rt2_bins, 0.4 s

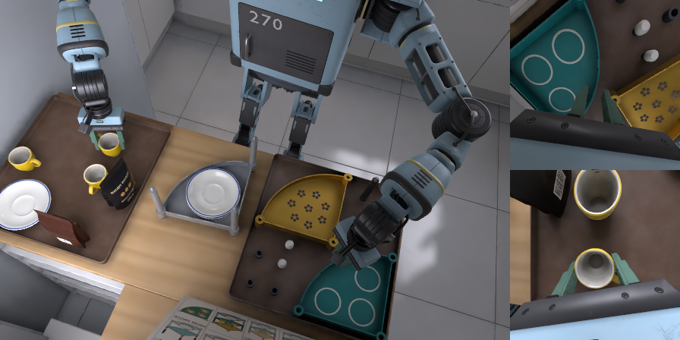R 473 -366 916, 23 11 -97, 42 -91 0, 60. L 548 345 945, 11 -9 -99, -67 -74 -1, 26. Base. Camera 912 201 1931, -46 -13 -88, -37 93 5

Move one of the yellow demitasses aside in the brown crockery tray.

0 128 128 125 128 128 128 139 128 128 128 128 128 128 195 128 128 128
